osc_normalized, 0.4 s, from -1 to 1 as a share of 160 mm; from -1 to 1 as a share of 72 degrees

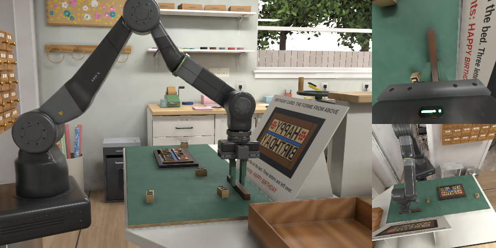R 559 -269 34, 0 0 -100, 95 -32 0, 16. Camera -27 -1054 355, 46 87 -16, 88 -47 0

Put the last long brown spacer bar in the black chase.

[-0.001, 0.017, 0.229, 0.000, 0.000, 0.000, 0.83]
